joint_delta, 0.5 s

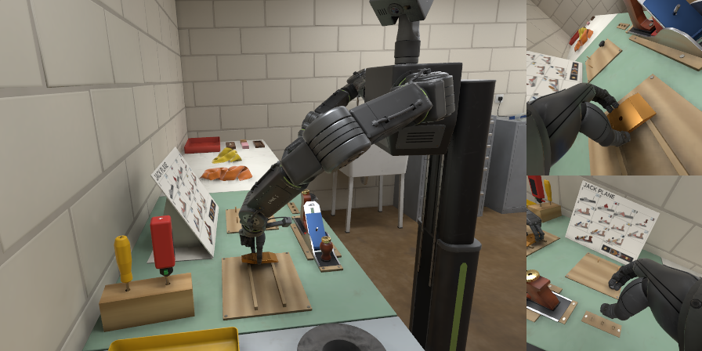R joints 53 101 -85 139 50 -24 60, 348 -279 1029, -3 37 -93, 100 8 0, 32, tips 12 17 104, 20 62 105, 5 62 106, -8 34 56, -18 34 49. L joints 80 42 -123 89 125 -23 -63, 476 141 883, 0 0 -100, -19 98 0, 43, tips 13 -11 105, 20 -66 105, 5 -66 105, -8 -33 49, -18 -33 44. Torso joints 845. Base. Camera 420 1017 1357, 4 -96 -27, -100 -3 -3

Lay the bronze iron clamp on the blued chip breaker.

R500507511506521495487501t499500500i500500500m500500500r500500500l500500499 L630559471672421470501485t502475495i499512498m500512497r499499499l500498498 T494 B500500500
